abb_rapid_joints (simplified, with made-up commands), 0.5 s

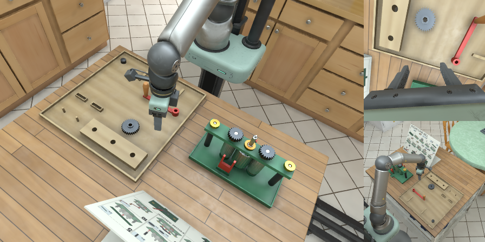R joints -31 32 -28 99 18 53 63, 555 90 123, 0 0 -100, -92 -39 0, 69. Torso joints 536. Base. Camera 924 331 718, -54 -25 -81, -54 84 10
MoveAbsJ [-30.6,31.6,-27.6,99.4,17.7,53.4,62.7], v10, fine, tool0;
g_MoveTo 69.3;
Set_torso [536.3];
Set_base [0.0,0.0,0.0];

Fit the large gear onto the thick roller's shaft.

MoveAbsJ [-18.0,38.3,-25.2,97.2,20.1,49.1,48.5], v300, fine, tool0;
